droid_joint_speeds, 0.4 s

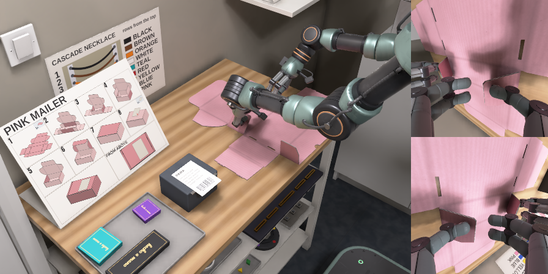R joints 24 -4 57 35 -69 -103, 586 -64 57, 21 59 -78, -15 81 57, 25, tips 0 -23 132, 12 20 130, -12 20 131. L joints 25 -4 55 35 -69 -104, 586 59 57, 20 -59 -78, 16 81 -57, 26, tips 0 23 132, 12 -20 131, -12 -20 131. Torso joints 854. Base. Camera -62 987 927, 51 -56 -65, -75 -66 -1

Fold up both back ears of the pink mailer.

[0.06, 0.06, -0.46, 0.70, 0.29, -0.73, 0.80, 0.000, 0.000, -0.003, 0.000, 0.000, 0.000, 0.000, 0.000, 0.000, 0.07, 0.06, -0.49, 0.72, 0.29, -0.73, 0.80, 0.000, -0.002, -0.003, 0.000, 0.000, 0.000, 0.000, 0.000, 0.000, 0.001, 0.000, 0.000, 0.000]
